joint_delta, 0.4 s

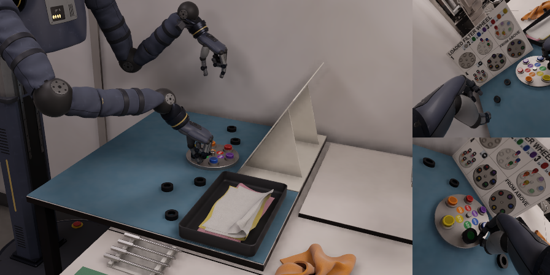R joints 47 14 -79 76 24 -50 44, 552 37 26, 0 0 -100, 88 48 0, 0, tips 8 48 121, 17 53 123, 7 45 64, -10 42 57, -22 41 52. L joints 8 21 11 124 24 -96 4, 475 326 209, 0 0 -100, -100 -1 0, 27, tips 15 -18 125, 15 -76 126, 6 -43 74, -10 -40 66, -22 -39 59. Torso joints 770. Base. Camera 1060 -1115 670, -35 84 -41, 92 40 2

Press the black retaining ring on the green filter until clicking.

R510506507527510474498500t507495503i499500502m500499511r500499509l500498508 L500500500499500501500499t500500500i500500500m500500500r500500499l500500500 B500500500
